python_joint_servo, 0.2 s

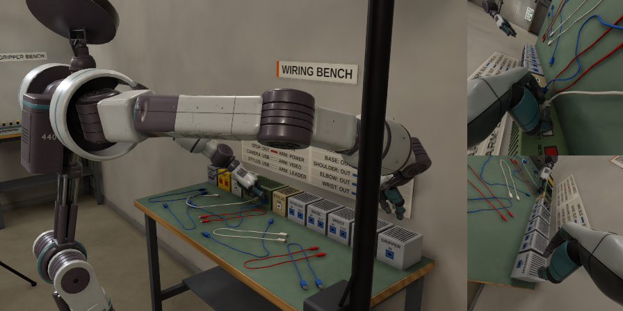R joints 108 64 -123 66 -32 48 72, 762 -583 206, 37 -10 -92, 27 96 0, 14, tips 21 34 153, 23 83 155, 8 54 93. L joints 93 36 -121 81 -16 11 56, 784 94 41, 53 -10 -84, 3 99 -10, 15, tips 25 -34 133, 25 -84 136, 9 -54 93. Torso joints 557. Base. Camera -370 -1276 739, 58 77 -27, 80 -60 -2
right.servo_j([1.893, 1.113, -2.142, 1.144, -0.554, 0.834, 1.257])
right.gripper.move(0.014)
right.move_thumb(0.021, 0.034, 0.153)
right.move_index(0.023, 0.083, 0.155)
right.move_middle(0.008, 0.054, 0.093)
left.servo_j([1.618, 0.631, -2.109, 1.412, -0.283, 0.184, 0.975])
left.gripper.move(0.015)
left.move_thumb(0.025, -0.034, 0.133)
left.move_index(0.025, -0.084, 0.136)
left.move_middle(0.009, -0.054, 0.093)
torso.move(0.557)
base.move(0.000, 0.000, 0.000)

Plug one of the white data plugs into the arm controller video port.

right.move_thumb(0.022, 0.034, 0.153)
right.move_index(0.023, 0.082, 0.155)
right.move_middle(0.008, 0.054, 0.092)
left.servo_j([1.619, 0.629, -2.111, 1.411, -0.284, 0.182, 0.976])
left.gripper.move(0.014)
left.move_thumb(0.024, -0.034, 0.133)
left.move_index(0.025, -0.082, 0.136)
